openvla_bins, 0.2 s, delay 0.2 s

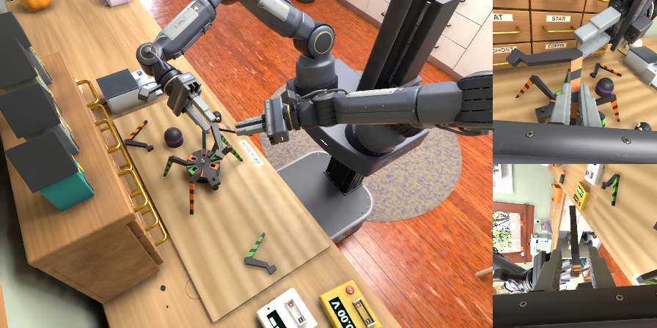R -99 -107 789, 66 75 -9, -41 46 78, 32. L -16 -92 808, -95 18 25, -4 -87 49, 9. Base. Camera 821, 0 -58 -82

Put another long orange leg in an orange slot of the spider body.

134 134 128 128 128 128 74 127 128 129 128 128 128 1 128 128 128
